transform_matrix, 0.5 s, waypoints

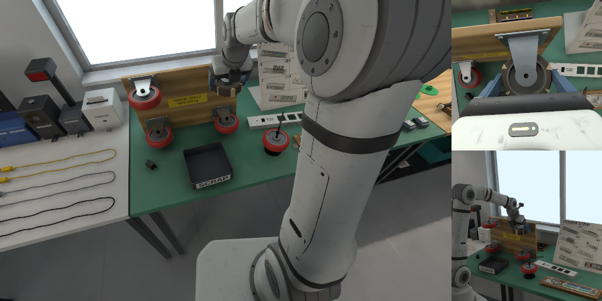R 606 110 232, 41 10 -91, 22 -97 0, 100. Camera 0 146 633, 62 -3 -78, -5 -100 0
matrix: 0.885 0.223 0.409 0.606 0.201 -0.975 0.097 0.110 0.421 -0.003 -0.907 0.232; gripper: 0.100

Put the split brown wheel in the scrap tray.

matrix: 0.874 0.265 0.409 0.490 0.238 -0.964 0.115 0.098 0.424 -0.003 -0.905 0.221; gripper: 0.090
